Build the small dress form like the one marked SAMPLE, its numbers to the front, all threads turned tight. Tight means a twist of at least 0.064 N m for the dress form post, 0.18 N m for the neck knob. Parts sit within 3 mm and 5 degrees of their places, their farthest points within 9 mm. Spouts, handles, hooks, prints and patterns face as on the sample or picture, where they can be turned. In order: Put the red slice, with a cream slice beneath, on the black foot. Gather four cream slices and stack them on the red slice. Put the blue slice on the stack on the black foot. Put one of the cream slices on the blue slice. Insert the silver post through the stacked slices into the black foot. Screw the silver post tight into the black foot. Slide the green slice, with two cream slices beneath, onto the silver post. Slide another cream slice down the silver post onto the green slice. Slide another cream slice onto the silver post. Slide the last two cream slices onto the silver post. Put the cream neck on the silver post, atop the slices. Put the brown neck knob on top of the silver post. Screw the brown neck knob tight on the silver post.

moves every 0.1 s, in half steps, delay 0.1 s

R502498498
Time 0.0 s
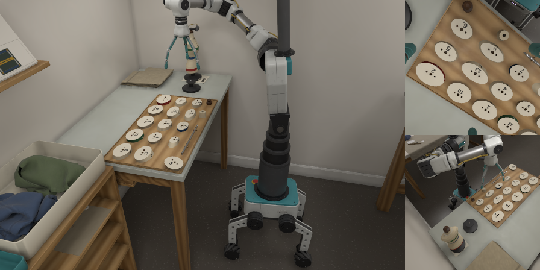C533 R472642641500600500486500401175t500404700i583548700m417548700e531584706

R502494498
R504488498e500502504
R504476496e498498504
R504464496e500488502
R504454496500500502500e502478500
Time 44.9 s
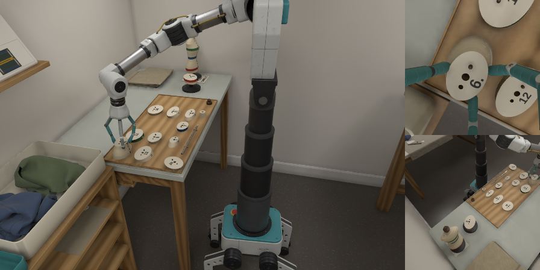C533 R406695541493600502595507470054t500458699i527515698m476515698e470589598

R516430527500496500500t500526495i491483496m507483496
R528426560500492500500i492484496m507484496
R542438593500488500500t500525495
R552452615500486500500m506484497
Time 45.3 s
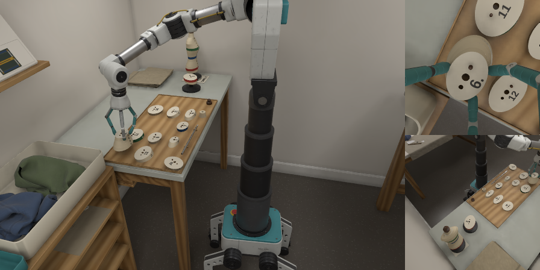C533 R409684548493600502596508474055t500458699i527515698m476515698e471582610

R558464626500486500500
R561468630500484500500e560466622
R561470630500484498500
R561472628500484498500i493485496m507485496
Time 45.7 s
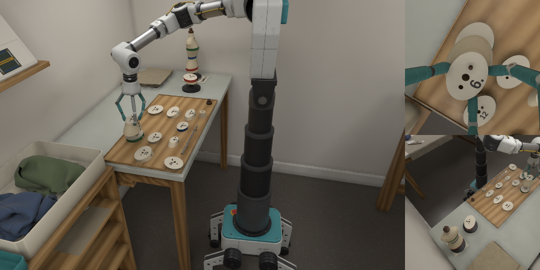C533 R417680567492600501598508481055t500458699i527515698m476515698e478578626

R561472628500484498500
R561472630502484500500
R561472630502484500500
R561472630502484500500
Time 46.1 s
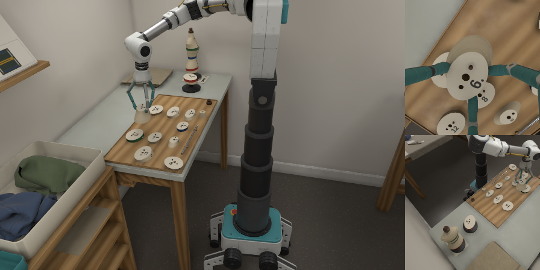C533 R428675592492600500599508491055t500458699i527515698m476515698e495572648

R559472630500484498500
R559472630500484498500
R559472630500484498500e605472565
R561472630500484500500e604472557
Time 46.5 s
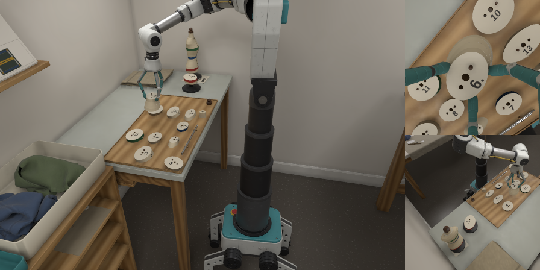C533 R436671611493600500600507499055t500458699i527515698m476515698e507569658

R559470630502484500500
R561470628502484500500
R559470628502484500500
R559472630500484500500
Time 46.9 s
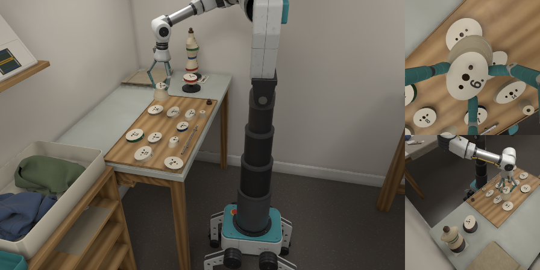C533 R446667635493600499599507509055t500458699i527515698m476515698e529564669

R559472630500484500500
R561472630500484500500
R561472630502484500500
R561474630502484500500
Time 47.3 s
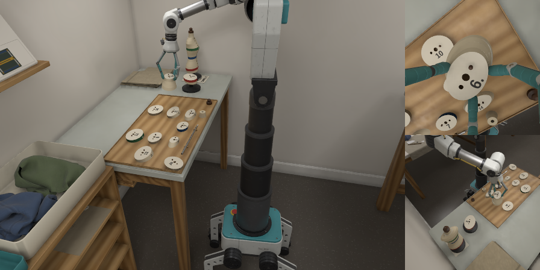C533 R456663657493600498598507518055t500458699i527515698m476515698e545562672

R559480632502484500500
R559486628500484500500
R554496615500486500500
R544502595500488500500
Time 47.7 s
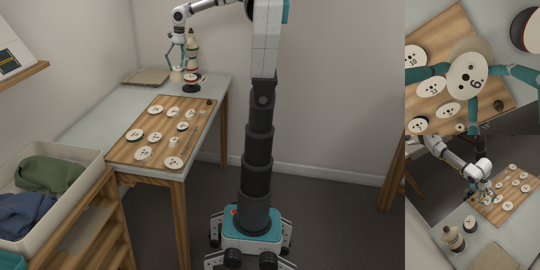C533 R465661678493600498596507527055t500458699i527515698m476515698e555560673

R530502560
R516500529
hold
hold
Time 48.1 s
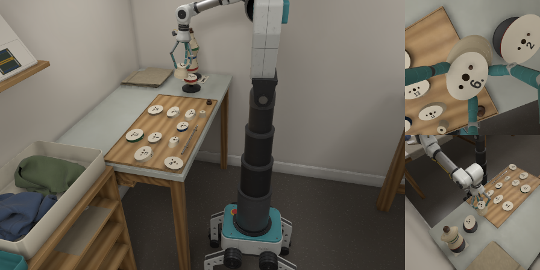C533 R468662686493600497595507530055t500458699i527515698m476515698e557560673

hold
hold
R511502521
R521510545500498500500
R533518572498496498500
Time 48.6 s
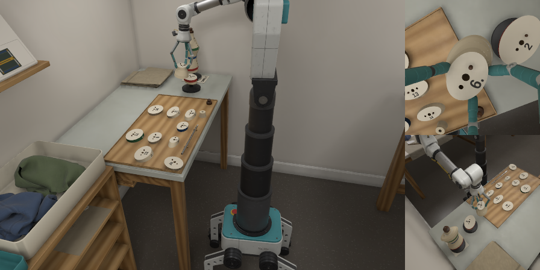C533 R470663689494600497595507530055t500458699i527515698m476515698e557560673

R538522584
R540524592498496498500
R540524592498496498500
R538524586500494498500
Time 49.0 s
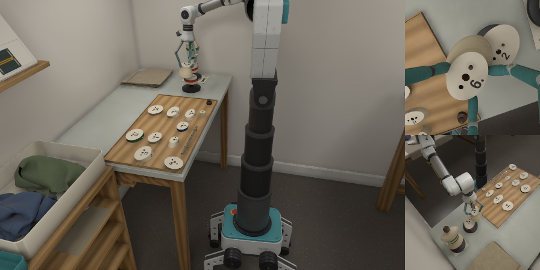C533 R475667704495600495594506532055t500458699i527515698m476515698e556562673

R533526574500496498500e468514498
R523524549e466512500
R512518525
R507512508
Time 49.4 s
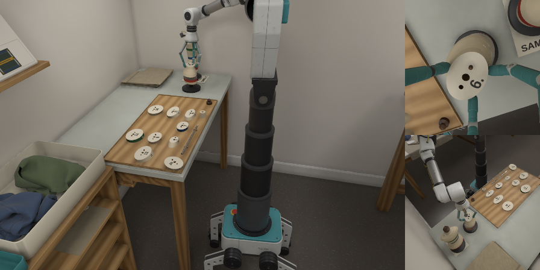C533 R479672714496600494594506534055t500458699i527515698m476515698e553563673

R504508500
R504506496
R502506496
R502506496
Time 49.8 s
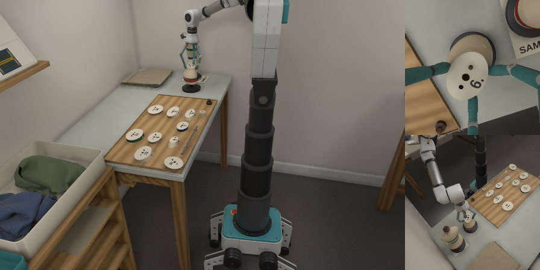C533 R480674714496600495594505534055t500458699i527515698m476515698e552563673

R502506496
R504504496
hold
hold
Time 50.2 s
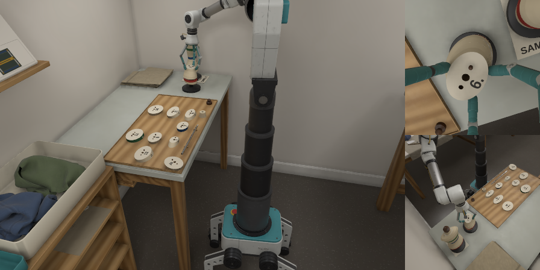C533 R480675714496600495594506534055t500458699i527515698m476515698e552564673

R502504496t500531493i489482496m511482495
R502510496t500536491i483479493m517479493
R502516496t500534492i482478493m518478492
R502518498
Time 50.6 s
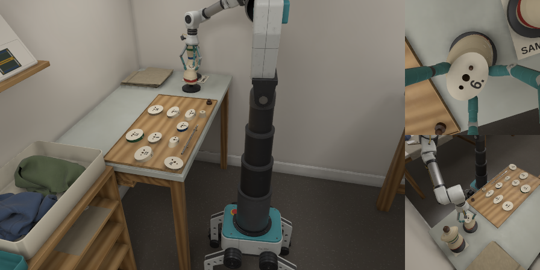C533 R480676714496600495594506534054t500459699i527516698m476515698e551564673

hold
hold
hold
R502506498t500526494i485486495m514486495
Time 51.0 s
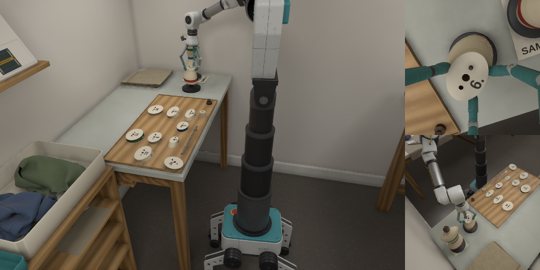C533 R480676714495600495594506534054t500458699i526515698m476515698e551565673

R504500498t500509499i496494499m504494499
R504498498t500499500i501500500m499500500
Rt500499500i502500500m499500500
Rt500499500i502501500m499501500
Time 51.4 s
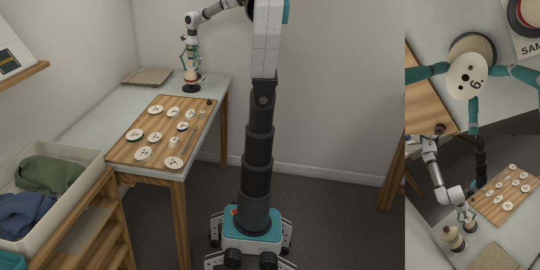C533 R480676714496600495594506534058t500455699i527517698m475516698e551565673

Rt500499500i502501500m498501500
Rt500498500i503501500m497501500
R502496496t500498500
Rt500498500
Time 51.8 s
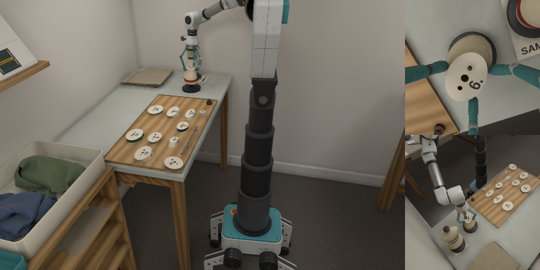C533 R480677714496600495594505534064t500453699i531518698m472517698e551565673

Rt500499500i502501500m498501500
Rt500501500i505503501m493503501
Rt500503500i505503501m493503501
Rt500504501i504502501m494503501
Rt500504501
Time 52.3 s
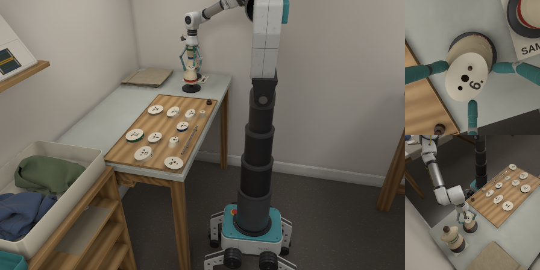C533 R480677714496600495594505534072t500455699i536521699m465521699e551564673

Ri501501500
hold
Rt500503499
hold
R506496496
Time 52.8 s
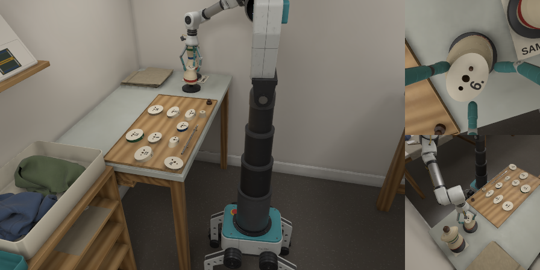C533 R479677714496600495594506534072t500457699i537521699m464521699e551564673

hold
hold
Rt500502500
hold
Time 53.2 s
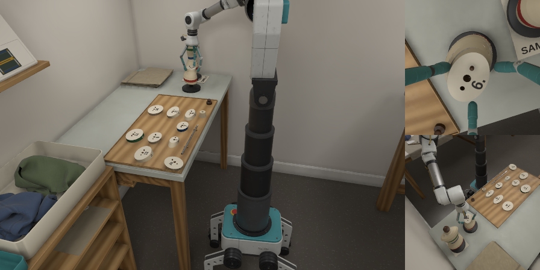C533 R480677714496600495594505534072t500458699i537521699m464521699e551564673

hold
R498496494504494498500t500498500i503502500m496502500
R492496495508488495500t500497501
R487502493510486493500t500497501
R487506493508488495500t500498500
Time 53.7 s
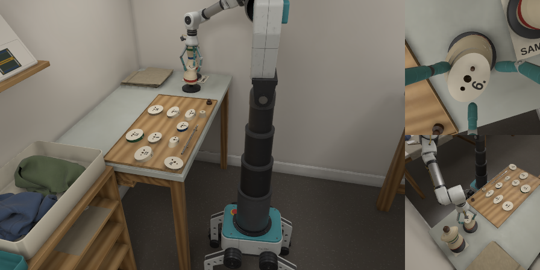C533 R479677714498600497593503538078t500455700i539523699m460523699e550564673

Ri501500500
hold
hold
Rt500503500i498499500m502499500
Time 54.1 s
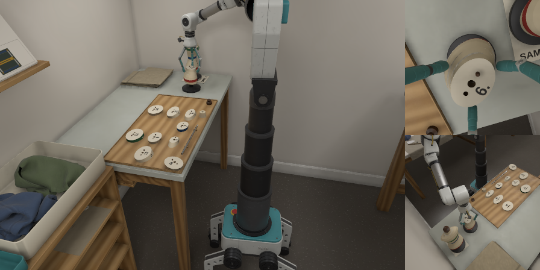C533 R478678714499600500591501541079t500454699i540523699m460523699e549565673

Rt500508500i493496500m507496500
Rt500512500i490494500m510494500
Rt500512500i490494500m510494500
Rt500503499i495497499m505497499
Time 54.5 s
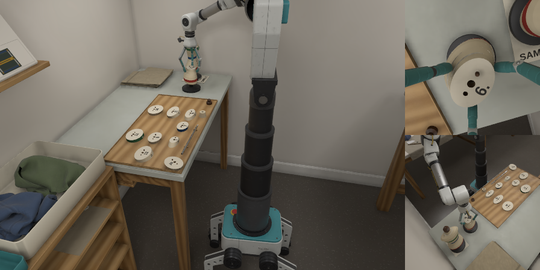C533 R478678714499600500591501541066t500462700i535520700m465520699e549565673

Rt500513497i482489496m518489496
Rt500524493i469481490m531481490
Rt500528492i465479488m535479488
Rt500527493m534479489
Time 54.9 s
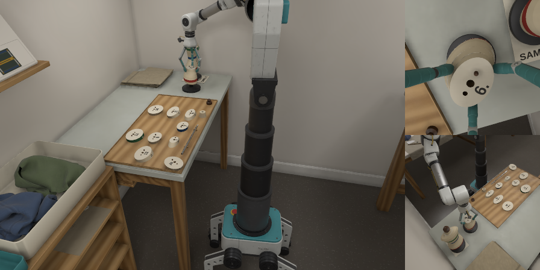C533 R478678714499600500591501541061t500464699i531521699m468520699e549565673

Ri470477489
Ri471476490
Rm532478489
hold
Ri472475490
hold
R500496496502504500500
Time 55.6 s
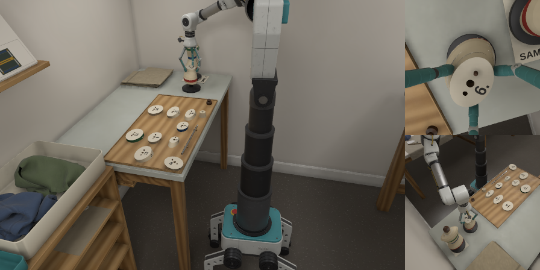C533 R478678714499600500591501541060t500464698i530521698m469520699e549565673

R500498496502512498500i472475490m531477490
R500498496500520500500
R502498496500522500500
R502498498500520500500
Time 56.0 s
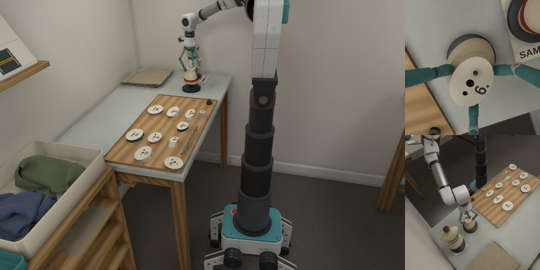C533 R478678714500600500594500535060t500464698i531520699m469520699e548565672

Ri472475490m529477490
hold
hold
hold
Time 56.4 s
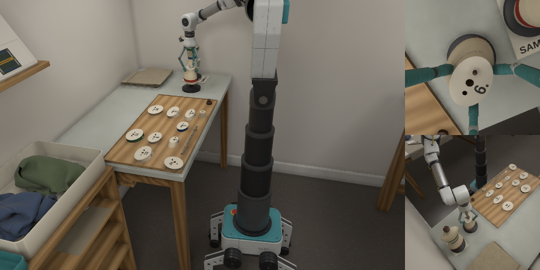C533 R478678714500600500596500528060t500463698i531519699m470519699e548565672

R504498498500504500500m528476490
R506498498500506500500
hold
hold
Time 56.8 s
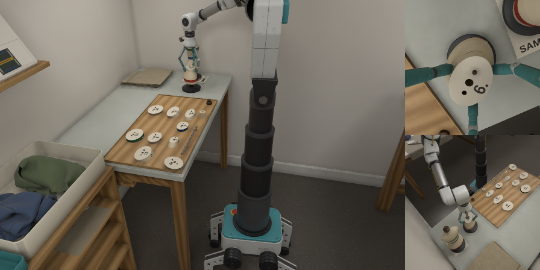C533 R478678714499600500596501527060t500462698i531518699m469519699e548565672

Ri473476490m528477490
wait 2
Rt500515497i486488496m514488496
Rt500501500i500501500m500501500
Rt500499500i501501500m499501500
Rt500499500i501501500m499501500
Rt500499500i502501500m499501500
Rt500499500i502501500m498501500
Rt500494500i506503500m493503500
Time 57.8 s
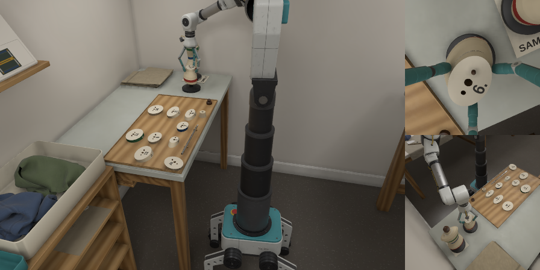C533 R478678714500600500597500526066t500458699i533520699m467520699e549565673

Rt500493501i506503501
Rt500495501m495502501
Rt500501501
hold
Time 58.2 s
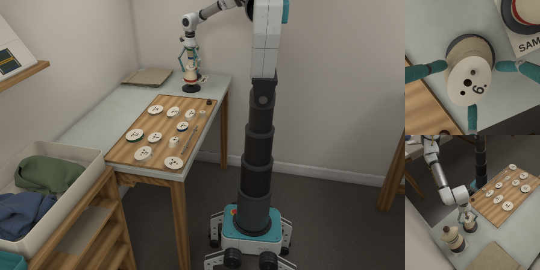C533 R478678714500600500597500526079t500454700i539523700m460523700e549565673

Rt500502500
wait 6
R502472498
R502452498
R502448496
R502462496t500503500i498498500m503499500
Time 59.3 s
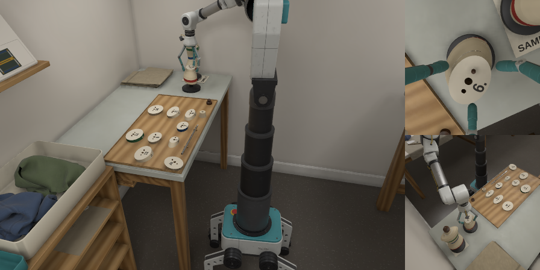C533 R478674714500600500597500526079t500454700i539523700m460523700e551563673

R500478494t500508500i493496500m507496500
R500490494t500501500i499499500m501499500
Rt500510499i487493498m513492498
R502496494t500503500i498499500m502499500
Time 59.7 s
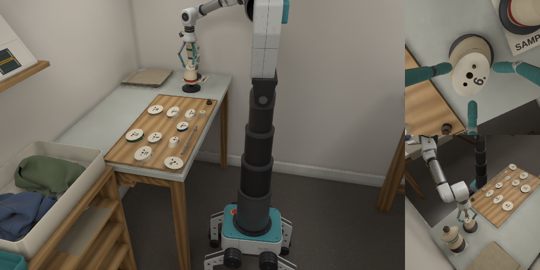C533 R478671714500600500597500526070t500458700i535520700m464520700e551563673

Rt500505500i496498500m504498500
Rt500504501i497498501m503498501
Rt500505500i496498500m504498500
Rt500505500i496498500m504498500
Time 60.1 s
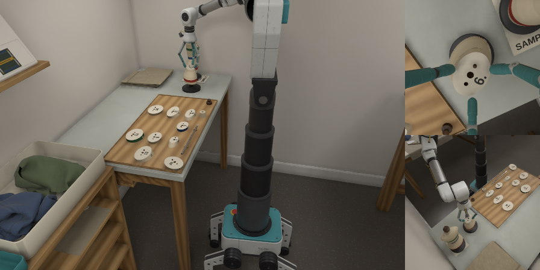C533 R478671714500600500597500526053t500467700i528516699m472516700e551563673

Rt500509498i489494498m511494498
Rt500518495i478487493m522487493
Rt500499500i501500500m499501500
R502500496i509505503
